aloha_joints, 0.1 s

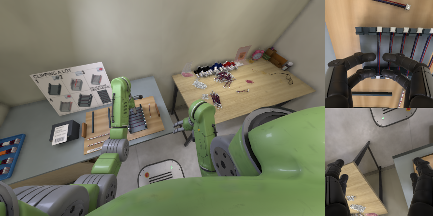R joints 5 -65 70 117 109 159 32, 282 -219 112, 9 -3 -100, 29 96 0, 126, tips 18 -79 144, 18 78 144, -18 78 144, -18 -78 144. L joints -14 9 36 73 109 160 127, 525 85 61, 0 0 -100, -100 -6 0, 11, tips 18 14 131, 18 -13 130, -18 -14 130, -18 14 131. Torso joints 681. Base. Camera 99 -18 714, 51 -14 -85, -25 -97 0
[-0.250, 0.155, 0.620, 1.268, 1.911, 2.788, 2.220, 0.09, 0.018, 0.014, 0.131, 0.018, -0.013, 0.130, -0.018, -0.014, 0.130, -0.018, 0.014, 0.131, 0.081, -1.126, 1.219, 2.041, 1.910, 2.767, 0.560, 1.00, 0.018, -0.079, 0.144, 0.018, 0.078, 0.144, -0.018, 0.078, 0.144, -0.018, -0.078, 0.144, 0.681, 0.000, 0.000, 0.000]

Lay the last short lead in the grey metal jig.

[-0.274, 0.129, 0.672, 1.261, 1.886, 2.825, 2.188, 0.08, 0.018, 0.013, 0.131, 0.018, -0.013, 0.130, -0.018, -0.013, 0.131, -0.018, 0.014, 0.131, 0.082, -1.127, 1.218, 2.042, 1.911, 2.767, 0.560, 1.00, 0.018, -0.079, 0.144, 0.018, 0.079, 0.144, -0.018, 0.079, 0.144, -0.018, -0.079, 0.144, 0.681, 0.000, 0.000, 0.000]
